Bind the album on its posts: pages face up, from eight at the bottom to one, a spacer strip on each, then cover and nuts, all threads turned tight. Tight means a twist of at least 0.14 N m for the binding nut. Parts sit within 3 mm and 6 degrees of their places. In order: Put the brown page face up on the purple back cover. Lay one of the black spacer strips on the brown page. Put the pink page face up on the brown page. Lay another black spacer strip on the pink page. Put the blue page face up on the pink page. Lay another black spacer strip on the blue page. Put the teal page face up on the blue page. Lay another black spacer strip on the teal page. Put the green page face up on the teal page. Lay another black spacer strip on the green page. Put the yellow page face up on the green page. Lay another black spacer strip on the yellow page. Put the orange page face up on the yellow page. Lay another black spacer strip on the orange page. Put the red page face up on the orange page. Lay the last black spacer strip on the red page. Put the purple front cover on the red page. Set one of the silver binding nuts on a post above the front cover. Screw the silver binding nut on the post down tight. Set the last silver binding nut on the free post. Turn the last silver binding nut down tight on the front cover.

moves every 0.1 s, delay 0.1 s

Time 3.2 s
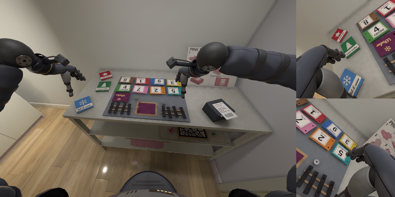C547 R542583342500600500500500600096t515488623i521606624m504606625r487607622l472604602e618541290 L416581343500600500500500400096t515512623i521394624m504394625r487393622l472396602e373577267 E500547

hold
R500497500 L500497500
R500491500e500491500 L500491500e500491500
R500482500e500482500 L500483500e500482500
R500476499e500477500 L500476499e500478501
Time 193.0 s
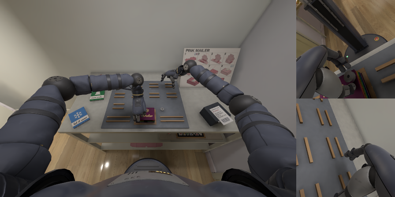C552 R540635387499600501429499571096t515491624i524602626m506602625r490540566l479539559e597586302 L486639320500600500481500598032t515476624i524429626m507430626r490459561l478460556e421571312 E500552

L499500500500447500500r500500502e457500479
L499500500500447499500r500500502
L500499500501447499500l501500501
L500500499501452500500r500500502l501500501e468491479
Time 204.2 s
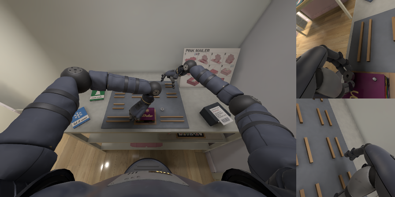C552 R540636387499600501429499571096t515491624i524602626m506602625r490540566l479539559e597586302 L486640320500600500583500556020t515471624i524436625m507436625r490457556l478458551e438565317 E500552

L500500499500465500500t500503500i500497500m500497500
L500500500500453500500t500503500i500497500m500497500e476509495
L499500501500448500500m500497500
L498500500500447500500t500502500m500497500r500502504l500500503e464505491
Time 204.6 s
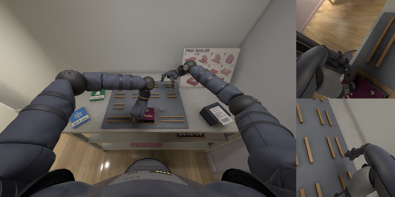C552 R540636387499600501429499571096t515491624i524602626m506602625r490540566l479539559e597586302 L486640320500600500540500592027t515474624i524432625m507433625r490457556l478458551e433567316 E500552

L499500500500446500500t500502500i500499500r500501504l500501503
L500499500500446500500r500500505l501502506
L499500499500447500500r500501505l501501503e456502482
L499500499501447500500i499499500r500501505l500500503
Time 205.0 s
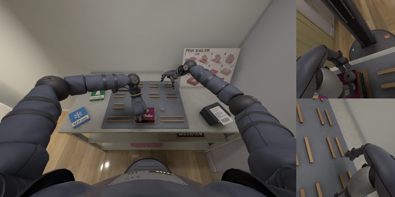C552 R540636387499600501429499571096t515491624i524602626m506602625r490540566l479539559e597586302 L486640320499600500462500593030t515476624i524431625m507430625r490458561l478460556e417570311 E500552

L499500500501447499500r500502503l500500502e457496477
L499500500501448499500r500500502
L499499499500453499500
L500500499500458500500l501500501e479482487
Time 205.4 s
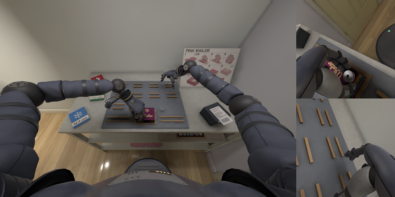C552 R540636387499600501429499571096t515491624i524602626m506602625r490540566l479539559e597586302 L486640321499600500408499540031t515476624i523430625m507430625r490460565l478460558e399568302 E500552

L500500500501462500500
L501499500501465500500
L501500498500468500500l500501501e490503491
L501500498499469499500e488526485
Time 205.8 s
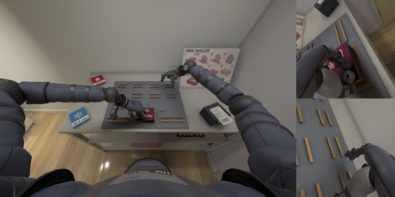C552 R540636387499600501429499571096t515491624i524602626m506602625r490540566l479539559e597586302 L486640320499600500401499486031t515476624i523430625m507430625r490460566l479460559e392561297 E500552

L500500499500464500500e487545479
L499500501501458500500e495555478
L499499502501453500500t500495500i500506500m500505500e506551485
L499500502500449500500i500509500
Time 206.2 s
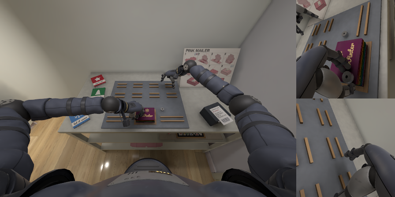C552 R540635387499600501429499571096t515491624i524602626m506602625r490540566l479539559e597586302 L486640320500600500423500436031t515476624i523430625m507430625r490460566l478461560e389577290 E500552

L501499501501447501500i500504500m500505500
L501500501501446501500t500496500i500502500m500505500
L500500501500449501500t501500500m500501500e544532513
L500500500500457501500t502494499i500503500m500502499r500500499l501500499
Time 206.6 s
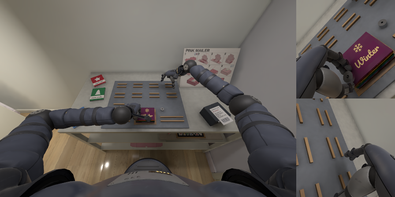C552 R540635387499600501429499571096t515491624i524602626m506602625r490540566l479539559e597586302 L486640320501600500490500401022t514473625i524436625m507436626r490460566l478461560e399595290 E500552

L501500499500470501500t503490497i500505499m499503498r500500497l501500497
L501500499500487501500
L500501500500506501500t502490497i499506498m500505498r500500497l501500497
L500500500500525501500r500500497l501499497e477483499
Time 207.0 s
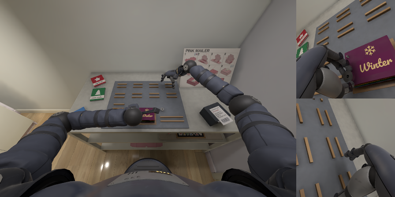C552 R540636387499600501429499571096t515491624i524602626m506602625r490540566l479539559e597586302 L486640320501600500523500403019t514471624i524437625m506437625r490460563l479461557e411603293 E500552

L500500500500540501500t502490498m500504499
L501500500499549500500r500500497l500500498
L500500499499552500500t501490498r500499497l500500498e460465488
L500501499500552500500
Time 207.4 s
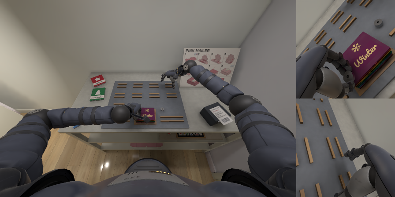C552 R540635387499600501429499571096t515491624i524602626m506602625r490540566l479539559e597586302 L486640320499600500464499407019t515471624i524438625m506438625r490460560l479460554e398593290 E500552

L500501499499550499500
L501501499499546499500r500499498l500499498e488461506
L501501499499543499500e499450518
L501500499499539499500e508447523
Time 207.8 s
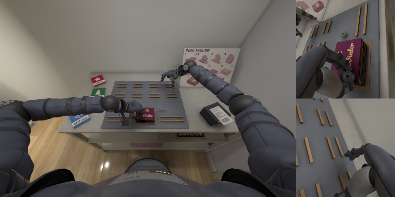C552 R540636387499600501429499571096t515491624i524602626m506602625r490540566l479539559e597586302 L486640320499600500412499453018t515471624i524438625m506437625r490459557l479460552e389578289 E500552

L500500500500534500500t500490498r499499499l500499499
L500500500500532500500
L500501500500533500500
L500501500499538499500e515510511
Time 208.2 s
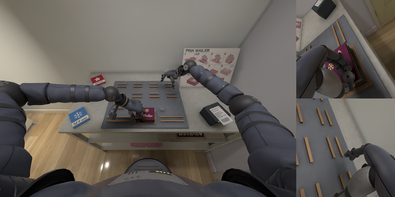C552 R540636387499600501429499571096t515491624i524602626m506602625r490540566l479539559e597586302 L485640321499600500400499502019t515471624i524437625m506438625r490458556l478459551e392563297 E500552

L501500499499542499500
L501500499500547500500
L501501499500551500500e536507522
L501500499500554500500
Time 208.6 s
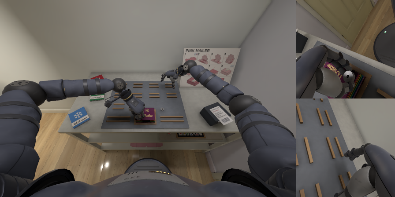C552 R540636387499600501429499571096t515491624i524602626m506602625r490540566l479539559e597586302 L486640320500600501421500561019t515471625i524437625m506437625r490458556l478459551e401568302 E500552

L501500499500555500500
L501501499500554500500e546499520
L501500499500554501500
L501500499500554501500
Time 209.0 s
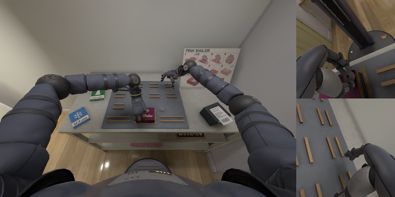C552 R540636387499600501429499571096t515491624i524602626m506602625r490540566l479539559e597586302 L486640320501600500488500599019t515471625i524437625m506438625r490458556l478459551e418569311 E500552

L501501499500554501500e538493510
L501500499501554501500
L501500500501552501500t498490497m500502500r500499500
L501500500500540500500e518493503
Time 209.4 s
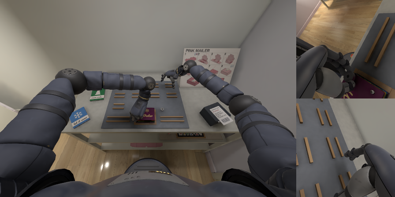C552 R540636387499600501429499571096t515491624i524602626m506602625r490540566l479539559e597586302 L486640320500600500562500578019t516471625i524437625m506438625r490458556l478459551e434566316 E500552

L501500500500526500500
L500501499501513500500
Li499507498m500504498
hold
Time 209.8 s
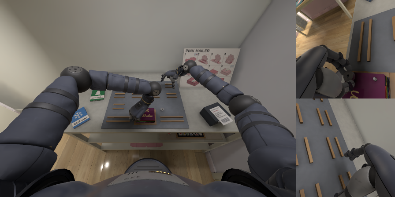C552 R540636387499600501429499571096t515491624i524602626m506602625r490540566l479539559e597586302 L486640320501600499584500554019t515470624i524437625m506437626r490457556l478459551e439564317 E500552

hold
Lt499495498i499504499m500502499
L501500499501499500500t500499500i500501500m500501500
L501500499501490500500t500501500i500499500m500499500
L501500500500479500500t500502500i500497500m500497500
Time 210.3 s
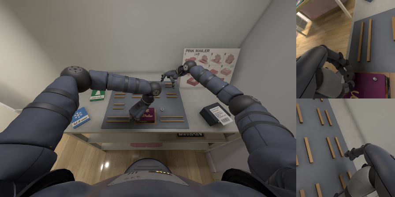C552 R540636387499600501429499571096t515491624i524602626m506602625r490540566l479539559e597586302 L486640320500600500584500554019t515471624i524436625m506437625r490457556l478459551e439564317 E500552

L500501500500465500500t500503500i500496500m500496500e487506498
L499501500501453500500t500505500i499495500m500494500r500501501l500501501
L499500501501447500500t500503500m500496500r500500503e470507494
L499500500500447500500r500502506l500501504
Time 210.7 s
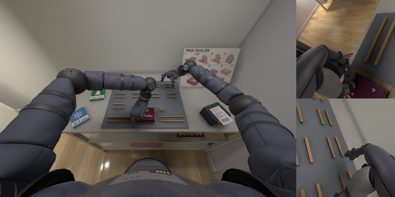C552 R540636387499600501429499571096t515491624i524602626m506602625r490540566l479539559e597586302 L486640320500600500549500587027t515474624i524432626m506432625r490457556l478459551e433566316 E500552

L499499500500447500500r500501503e460504488
L499500500500447500500r500503504l501501506
L500500500500446499500r500501505e456502482
L499500499500446499500l501501504
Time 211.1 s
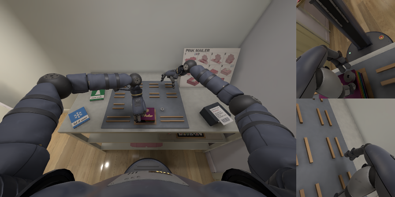C552 R540635387499600501429499571096t515491624i524602626m506602625r490540566l479539559e597586302 L486640320499600500472500596031t515476624i524430626m506430625r490459561l478460555e417569311 E500552

L499500500501447500500r500500502
L500500499501448500500r500500501e461492477
L500500499500453499500
L500500500501459499500e478479487
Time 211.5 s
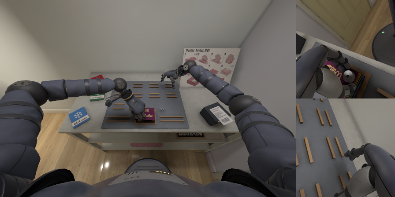C552 R540636387499600501429499571096t515491624i524602626m506602625r490540566l479539559e597586302 L486640320499600500412499547031t515476624i524430626m506430625r490460566l479461559e400568302 E500552

L500500500501462500500
L500499499500466500500
L501500498499469500500e491502492
L501500498500470500500e488522487
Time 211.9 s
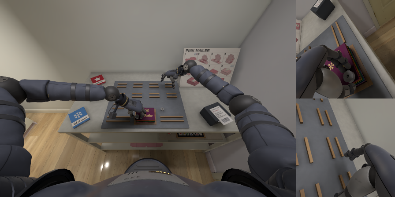C552 R540635387499600501429499571096t515491624i524602626m506602625r490540566l479539559e597586302 L486640320499600500400499493031t515476624i524430626m506430625r490460566l479461559e393559298 E500552

L500500499500467500500e488542481
L500500501500461500500e492557477
L499500502501455500500t500496500i500506500m500505500
L499500502501449500500
